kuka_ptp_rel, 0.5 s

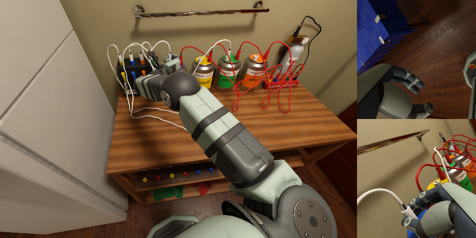R joints 111 -9 6 55 63 13 115, 738 -311 235, 97 -22 -12, -22 -98 0, 10, tips 14 27 104, 20 50 107, 5 50 104, -8 36 47. L joints 158 -2 -72 121 15 -70 8, 119 439 251, -32 -70 -63, 40 -71 58, 26, tips 13 -20 104, 20 -59 105, 5 -59 105, -8 -34 56. Torso joints 595. Base. Head -27 50. Camera 121 -34 584, 57 -30 -77, -46 -89 0

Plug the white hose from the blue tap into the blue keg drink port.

R: PTP_REL {A1 -0.88, A2 0.03, A3 -0.15, A4 -0.80, A5 -0.09, A6 0.07, A7 -0.03}
R: GRIP(0.3)
R: SET_thumb({thumb_x -1.6, thumb_y -0.8, thumb_z -0.1})
L: PTP_REL {A1 -0.04, A2 -0.02, A3 0.15, A4 -0.06, A5 0.00, A6 -0.09, A7 0.14}
